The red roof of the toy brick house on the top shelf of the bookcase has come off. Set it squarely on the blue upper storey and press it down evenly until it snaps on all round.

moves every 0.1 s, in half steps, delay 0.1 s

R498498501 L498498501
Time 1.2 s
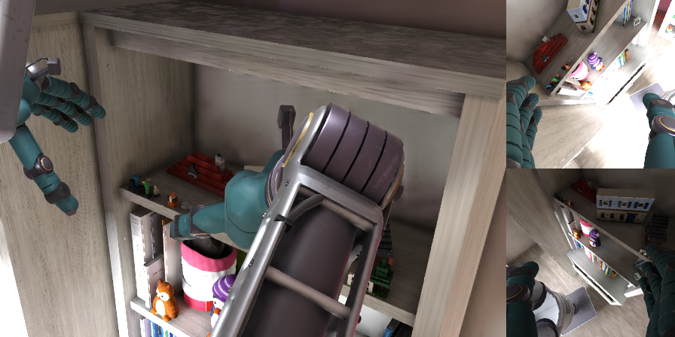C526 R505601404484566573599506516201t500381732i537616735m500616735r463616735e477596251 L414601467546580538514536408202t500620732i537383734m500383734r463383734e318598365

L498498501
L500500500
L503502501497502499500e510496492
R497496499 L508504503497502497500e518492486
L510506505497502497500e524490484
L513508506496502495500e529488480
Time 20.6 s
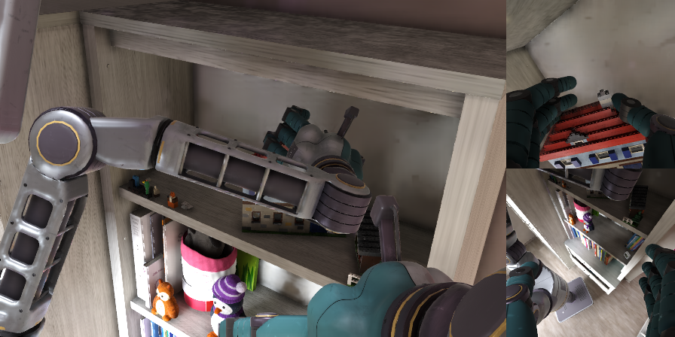C526 R526608362484566573599507516201t500381732i537616735m500616735r463616735e476613232 L534603505497507600592539500066t500555731i537462732m500461732r463428735e427579434

L495516504
L496518506
L496518506t500477495r500530497
hold
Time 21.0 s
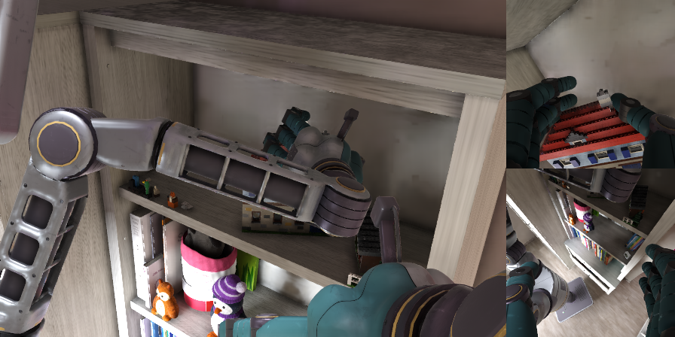C526 R526608362484566573599507516201t500381732i537616735m500616735r463616735e476613232 L535604505497506600592538500064t500554731i537462732m500461732r463426735e427579434

hold
hold
L491510506
L491506504
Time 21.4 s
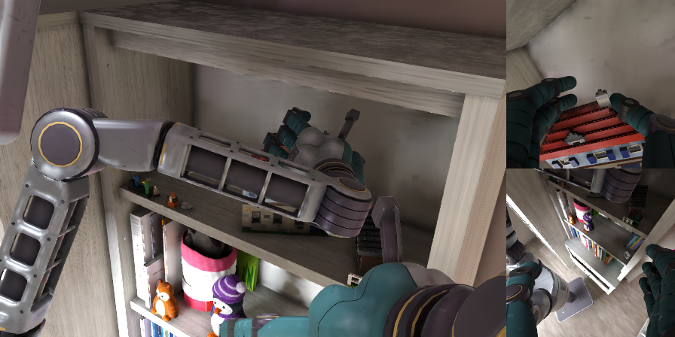C526 R526608362484566573599507516201t500381732i537616735m500616735r463616735e476613232 L535604505497507600592538500062t500552731i537462732m500461732r463424735e427579434

L491502504
L491498504
L490494502
L488492503
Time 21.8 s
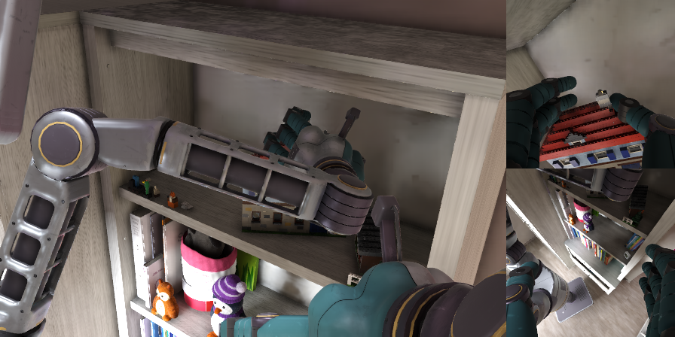C526 R526608362484566573599507516201t500381732i537616735m500616735r463616735e476613232 L535604505497508600592539500062t500552731i537462732m500461732r463424735e427579434

L490490502
hold
hold
hold
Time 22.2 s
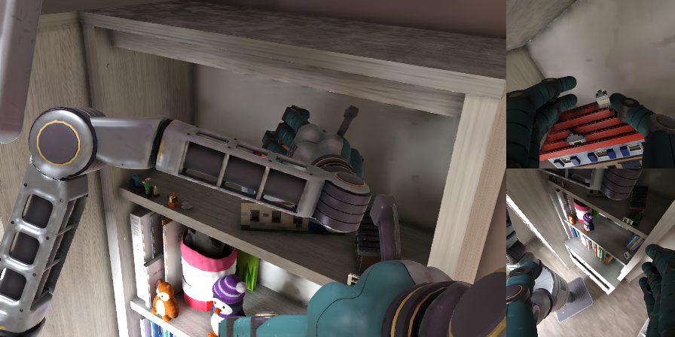C526 R526608363484566573599507516201t500381732i537616735m500616735r463616735e476613232 L534603505497508600592539500062t500552731i537462732m500461732r463424735e426579434

hold
L494496500
L492496501500500500500t500490498r500516500
Lt500499500r500501500
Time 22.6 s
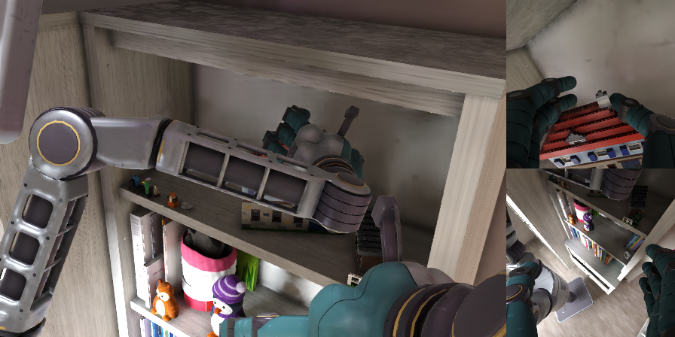C526 R526608362484566573599507516201t500381732i537616735m500616735r463616735e476614232 L534603505497508600592539500062t500552731i537462732m500461732r463424735e426579434

Lt500501500i500499500m500499500r500499500
Lt500501500i500498500m500498500r500498500
Lt500501500i500497500m500497500r500498500
Lt500502500i500496500m500496500r500497500
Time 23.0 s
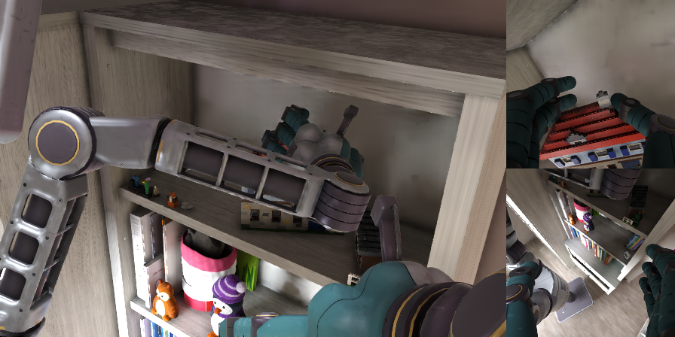C526 R526608362484566573599507516201t500381732i537616735m500616735r463616735e476613232 L534603505497508600592539500066t500555731i537460732m500460732r463423735e426579434

Lt500510500i500485501m500485501r500492500
Lt500519500i500475502m500475502r500487500
Li500476502m500476502r500488500
Lt500510500i500484501r500494499
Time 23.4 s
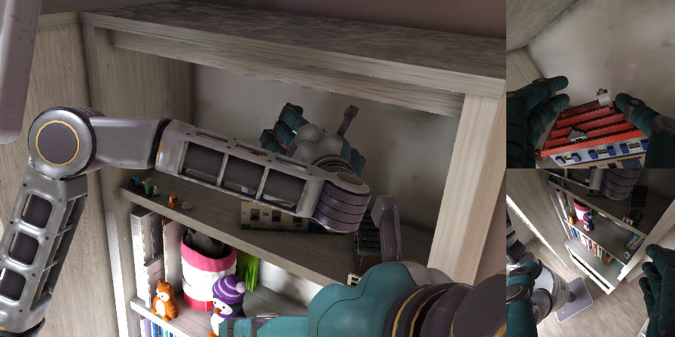C526 R526608362484566573599507516201t500381732i537616735m500616735r463616735e476613232 L534603505497508600592539500098t500567732i537441734m500440734r463412735e426579434

Lt500503500r500500499
Lm500497500r500503500
Lr500503500
Lm500499500r500504500
Lr500504500
Lr500505500
Lr500505500
Lr500505500
